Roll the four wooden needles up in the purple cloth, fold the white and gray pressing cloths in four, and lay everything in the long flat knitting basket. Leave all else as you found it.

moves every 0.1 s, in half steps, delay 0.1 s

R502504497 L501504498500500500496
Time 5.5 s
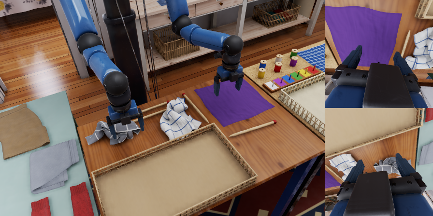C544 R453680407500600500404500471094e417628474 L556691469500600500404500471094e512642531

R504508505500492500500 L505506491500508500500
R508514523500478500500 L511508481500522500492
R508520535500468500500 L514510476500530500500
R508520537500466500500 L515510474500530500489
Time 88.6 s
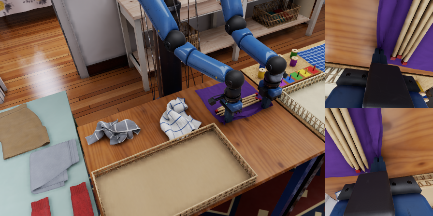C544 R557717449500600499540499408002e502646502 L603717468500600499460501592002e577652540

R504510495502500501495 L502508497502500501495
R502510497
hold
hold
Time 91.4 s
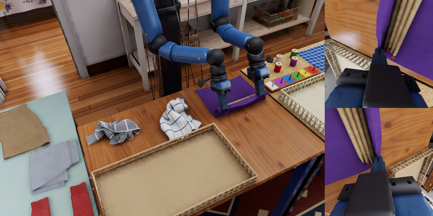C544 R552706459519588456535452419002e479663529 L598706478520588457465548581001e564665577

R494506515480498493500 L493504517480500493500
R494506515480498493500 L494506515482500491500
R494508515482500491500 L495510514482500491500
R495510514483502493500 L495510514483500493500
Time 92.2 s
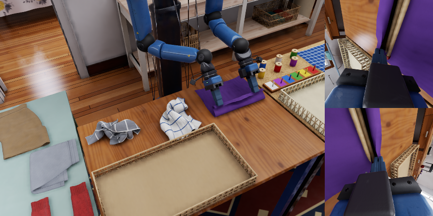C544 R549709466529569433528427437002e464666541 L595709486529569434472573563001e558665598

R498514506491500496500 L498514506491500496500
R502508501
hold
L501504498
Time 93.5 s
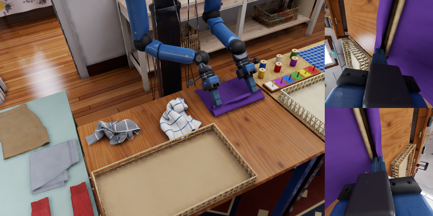C544 R548710467529567431527425439002e462666542 L594710487530567432473574561001e557664601

hold
hold
hold
hold
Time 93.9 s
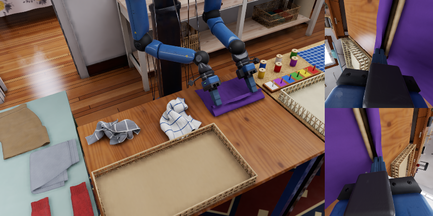C544 R548710467529567431527425439002e462666542 L594710487530567432473574561001e557664601

hold
hold
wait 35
R500504503498500499500 L500504503498500499500
R497504508 L497504508496500499500
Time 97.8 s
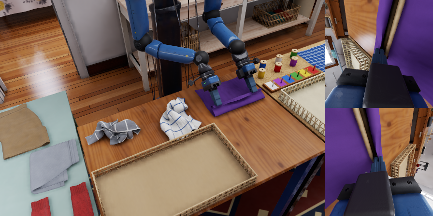C544 R548710467529566431526425439002e462666542 L594710487530567432474575561001e557664602

R496504509496500499500 L496504509496500499500
R496504509494500498500 L497504508497502498500
R496506509 L497506508497502498500
R497506508497500498500 L496506509494500498500
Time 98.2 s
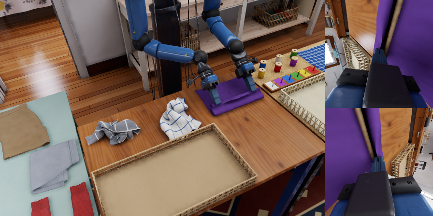C544 R547710470530564429525423442002e459666544 L593710489530564430475577559001e556663605

R497508508496500499500 L496506509
R496508509496500499500 L497508510496500499500
hold
R500504500
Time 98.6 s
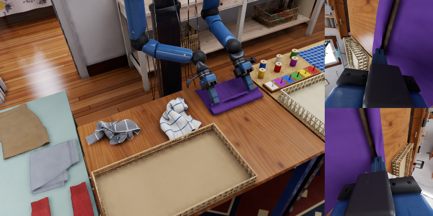C544 R546711472531561427525421444002e457666544 L592711492531561427475579556001e555663608

hold
hold
hold
hold
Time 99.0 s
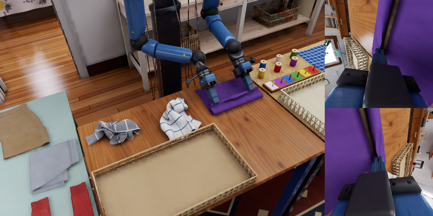C544 R546711472531561427525421444002e457666544 L592711492531561427476579556001e555663608

hold
L502504497
hold
hold
hold
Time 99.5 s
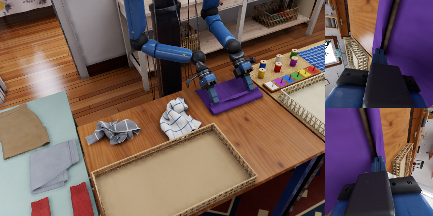C544 R546711472531561427525421444002e457666544 L592711492531561427476579556001e555663608

hold
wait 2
R501502498 L501502498
R500500500500500500510 L500500500501500498510
R500500500500500500506 L500500500501500498506
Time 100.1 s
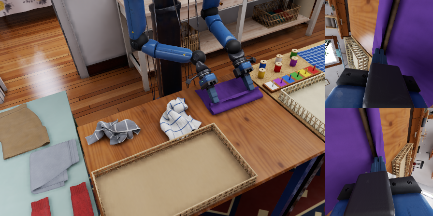C544 R546710472531561427525421444002e457666544 L592710492531561428476579556001e555663608

R501500498500500500510 L500500500500500500510
R501500498 L500500500
R501500498500500500512 L501500498500500500506
R500500500 L501500498
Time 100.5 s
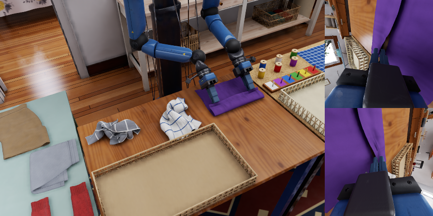C544 R546710473531561427524421444012e457666545 L592710492532561427476579556010e555663608

R499498502500500500508 L502500501500500500509
R496498505502500501500 L498498506502500501500
R496498509503500502500 L496498512503500502500
R494496515504500501500 L493496517505500504500
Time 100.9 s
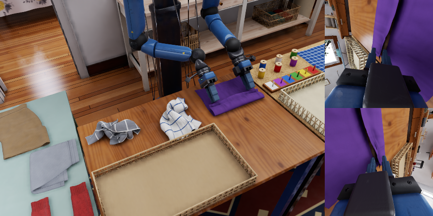C544 R545708474531562428525422443020e456665545 L591709494531562428475578557019e555662610

R491496518506500502504 L493494520506500502505
R491494523511500506500 L492492521512500504500
R491490523518500509500 L489490524518500509500
R489486524521500508500 L488486526520500510500
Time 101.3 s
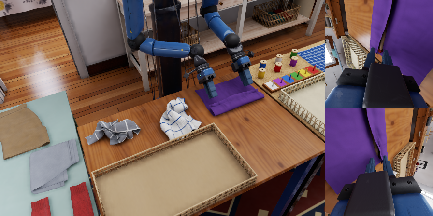C544 R543705480528571435528429435024e454665545 L589705500528571435472570565024e555661612

R490482527521500508505 L490482527521500508504
R487478530522500511500 L489478529521500508500
R489476529520500510500 L487476528518500509500
R493486517 L493486517512500507500
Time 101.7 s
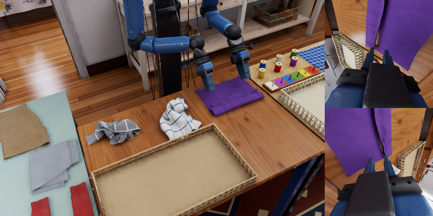C544 R540701487523581446532441426029e455665545 L586700506524580445468560574028e555661612

R498498503504500501500
hold
hold
hold
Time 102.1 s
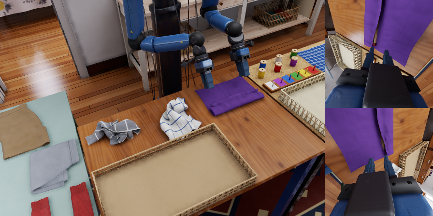C544 R540700487523582447532442425029e455665545 L586700507523582447467557575028e555662612

hold
R496510512512500507500 L495510514512500504500
R490518527524500511497 L487518528524500511497
R487520530528500513500 L486520532529500511500
R487520528528500513500 L487522530529500511500
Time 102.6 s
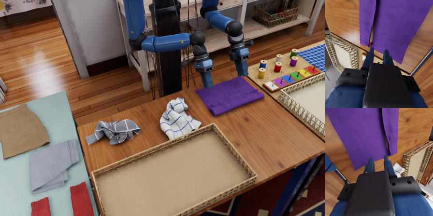C544 R538702491518588457535453419029e457666544 L584702511518588457465547581027e555662609

R489522524529500511500 L488522526528500513500
R491524523529500511500 L489524524529500514500
R492524521528500513500 L492524521530500513500
R491524518528500513500 L491524518529500511500
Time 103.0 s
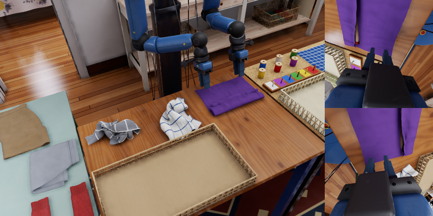C544 R536706497510597477539475411029e461666542 L581706517510597477462525589025e556664603

R494528515524500511500 L494528515523500509500
R496530512518500509500 L496530512518500509500
R496530509517500507500 L496528509517500507500
R497526508515500506500 L497526508515500506500
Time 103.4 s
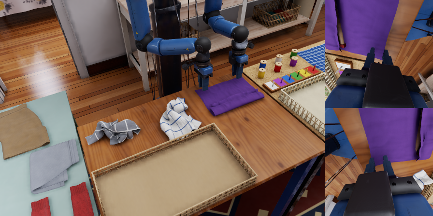C544 R534712501502600493540493409026e465666540 L580711521502600494461507592025e558665597

R498522503509500504497 L498524503509500504500
R501518498 L500520500
R501516498 L501516498
R501514498 L501514498
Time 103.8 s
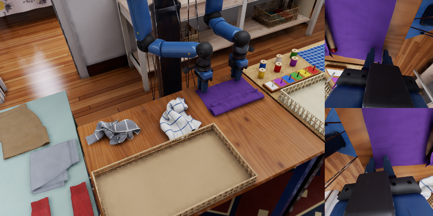C544 R534716502500600499540499408023e466666540 L579716522500600499460500592025e558665596

R501512498 L500510497
L500508497
R501508498 L501508498500500500497
hold
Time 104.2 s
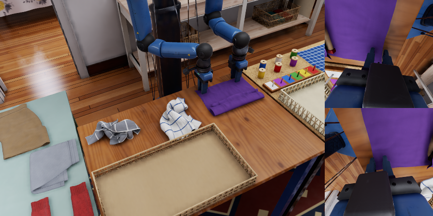C544 R533717502500600499540499408023e466666540 L579717522500600499460501592025e558665596

hold
L501508498502500501496
hold
L502508497500500500500
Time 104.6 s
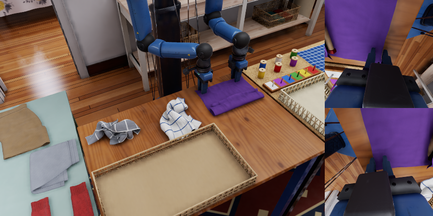C544 R533717502500600499540499408023e466666540 L579717522500600500460500592021e558665596

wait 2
L501508498500500500503
R502508497502500501496 L501508496500500500497
R504508495 L502508494
R503508492500500500490 L502508494500500500490
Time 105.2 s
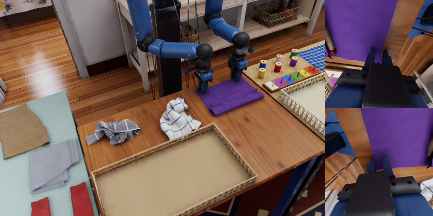C544 R534717502499600500540500408023e467666539 L579717522500600500460501592025e558665595

R503508492500500500490 L505508494500500500490
R502508494500500500497 L505508494500500500490
R503508492 L502508494502500501497
R503508492500500500495 L502508494502500501494
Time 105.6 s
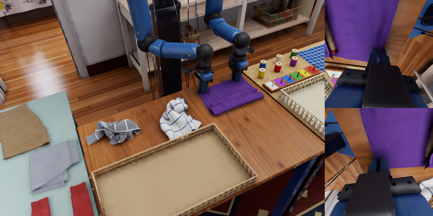C544 R534717501500600500540500408014e467666539 L580717521500600500460500592008e559665594

L503508492
R502508494 L504508495500500500500
hold
hold
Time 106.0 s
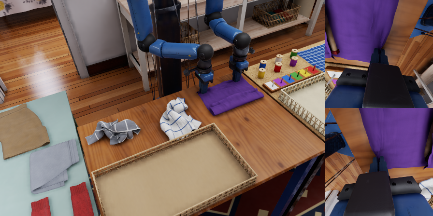C544 R534717500500600500540500408007e468666539 L580717520500600500460500592007e559665594

R501508496500500500497 L502508497500500500497
hold
R501508496500500500505 L502508497500500500505
R501508496499500502495 L502508497500500500495
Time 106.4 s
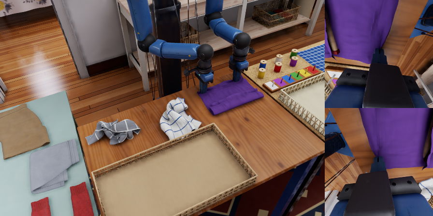C544 R534717500500600500540500408002e468666539 L580717520500600499460501592002e559665594

hold
hold
hold
hold
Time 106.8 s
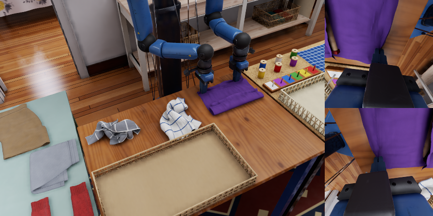C544 R534717500500600500540500409002e468666539 L580717520500600499460501592002e559665594

L502508497
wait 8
R504490491498500499500 L504490491498500499500
R506472485495500496500 L506472485497500498500
R507464480494502498500 L507462480494500498500
R507464480494502498500 L508462479494500498500
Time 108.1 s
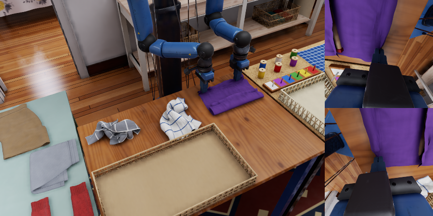C544 R535711498501600497540496408002e468666538 L581711518501600496461504592002e559666593

R509462477492500497500 L512464477494500498500
R513462472492500497500 L513464472492500497500
R515464466494500498500 L514464468494500495500
R517468463494500498500 L516468465495500496500
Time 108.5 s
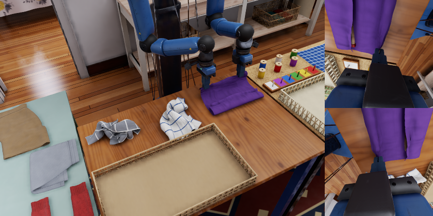C544 R537703493503600492540491409002e472665536 L583703513503600492461509591002e560666588

R517474463492500497500 L517474460494500498500
R516480462492500497500 L516480462492500497500
R516488462 L516488465
R515494466 L515494466500500500500
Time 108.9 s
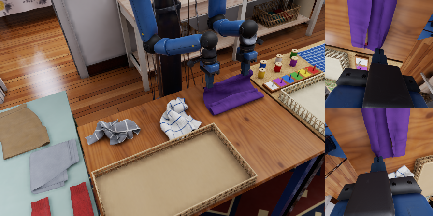C544 R541697485506599487539486409002e476664532 L586697505506599487461514591002e562666581

R515498466502500501500 L516498465
R516498465503500502500 L516498462502500501500
R516500465 L515500464
R516500465502500501500 L516500465503500500500
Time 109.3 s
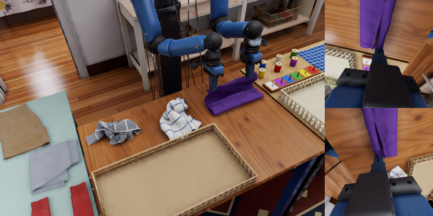C544 R544695478505599489540488409002e482662527 L590695498505599488461513591002e565665573

R517500463 L516500465503500500500
R517502463502500501500 L516502465503500502500
R516508462506500502500 L516508462505500504500
R517514460508500503500 L517514460506500502500
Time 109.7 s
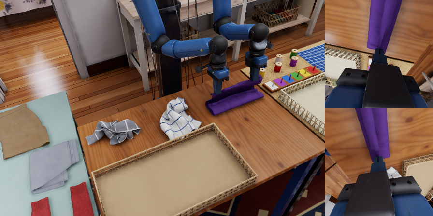C544 R547695471504599490540490409002e488660521 L593695491504600491461510591002e569663564

R518522459508500503500 L518522459508500503500
R517528460508500503500 L518528459508500503500
R517532463508500503500 L516530462508500503500
R516532465508500503500 L515532464508500503500
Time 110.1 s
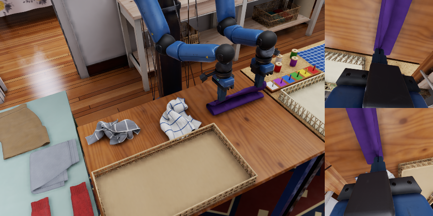C544 R551700462501600497540497408002e494655513 L597699482501600497461503592002e572660554

R514530468508500503500 L514532468508500503500
R513530472506500502500 L513532472508500503500
R512532474505500504500 L512532474506500502500
R512534474505500504500 L511532476506500502500
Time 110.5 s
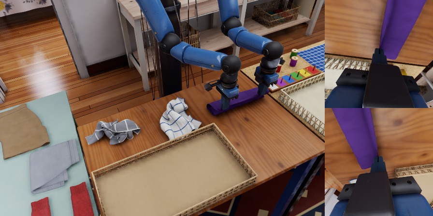C544 R553706456499600503540503408002e499650507 L599706476499600503461497592002e575656546

R511536476508500503500 L508534479508500503500
R509534482508500503500 L507534480506500502500
R507522488 L505524486
hold
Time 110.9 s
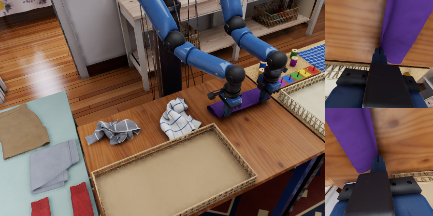C544 R555712452496600508540508409002e503646501 L601712472497600508461492592002e577652540

hold
hold
R502506497 L502504497502500501500
R505508494
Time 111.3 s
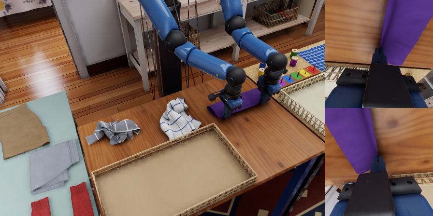C544 R555712452496600507540508409002e503646501 L601712472497600507461492592002e577652540

R507510488498500499500 L506508489498500499500
R509512484495500496500 L507512483494500498500
R509512482492500497500 L506512482492500497500
R509512482492500497500 L507512483492500497500
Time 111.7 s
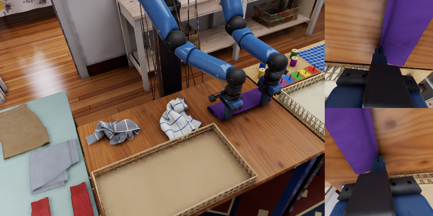C544 R556713450498600505540505408002e503646501 L602713470498600505461495592002e577652540

R509512482492500497500 L507512483492500497500
R507512483494500498500 L507512483494500498500
R507510488 L505510486
hold
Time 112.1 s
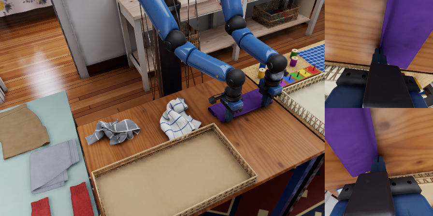C544 R557715448500600500540500408002e503645501 L603715468500600500461500592002e577652540

R504506495
hold
hold
hold
